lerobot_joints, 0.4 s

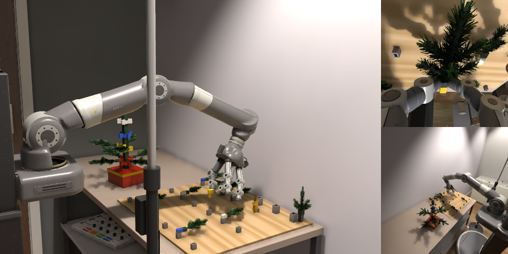R joints 2 67 -6 50 -44 117 40, 650 -87 869, -54 -11 -84, 11 -99 6, 5, tips 0 -16 175, 30 101 173, 0 13 178, -30 104 173. Torso joints 738. Base. Camera -204 -1408 1436, 48 85 -21, 87 -49 1
{"j1.pos": 2.0, "j2.pos": 66.8, "j3.pos": -5.7, "j4.pos": 49.7, "j5.pos": -43.5, "j6.pos": 117.4, "j7.pos": 40.0, "grip.pos": 4, "thumb_x.pos": 0.0, "thumb_y.pos": -16.0, "thumb_z.pos": 175.0, "index_x.pos": 30.3, "index_y.pos": 100.7, "index_z.pos": 173.5, "middle_x.pos": 0.0, "middle_y.pos": 12.7, "middle_z.pos": 177.8, "ring_x.pos": -30.3, "ring_y.pos": 103.6, "ring_z.pos": 173.0, "t1.pos": 737.9, "forward.pos": 0.0, "left.pos": 0.0, "turn_left.pos": 0.0}

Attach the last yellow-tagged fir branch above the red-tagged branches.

{"j1.pos": 0.2, "j2.pos": 64.5, "j3.pos": -5.4, "j4.pos": 52.7, "j5.pos": -41.6, "j6.pos": 117.2, "j7.pos": 43.9, "grip.pos": 0, "thumb_x.pos": 0.0, "thumb_y.pos": 3.1, "thumb_z.pos": 166.1, "index_x.pos": 30.3, "index_y.pos": 95.3, "index_z.pos": 175.3, "middle_x.pos": 0.0, "middle_y.pos": -17.6, "middle_z.pos": 161.6, "ring_x.pos": -30.3, "ring_y.pos": 108.6, "ring_z.pos": 169.8, "t1.pos": 738.0, "forward.pos": -0.1, "left.pos": 0.0, "turn_left.pos": 0.0}
